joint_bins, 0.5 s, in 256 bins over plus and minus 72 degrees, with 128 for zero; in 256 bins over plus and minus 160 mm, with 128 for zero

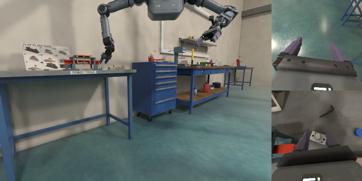R joints -12 79 -70 94 -54 -46 65, -91 -642 941, -51 -57 -64, -75 67 0, 54. L joints 17 57 -53 104 -18 -8 -141, 478 187 1028, 53 -58 -62, -80 -59 -12, 94. Torso joints 655. Base. Camera 1380 -194 869, -99 -6 -16, -6 100 -1

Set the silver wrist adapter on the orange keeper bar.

128 124 128 123 131 127 124 145 128 128 128 128 128 128 128 255 128 128 128 128
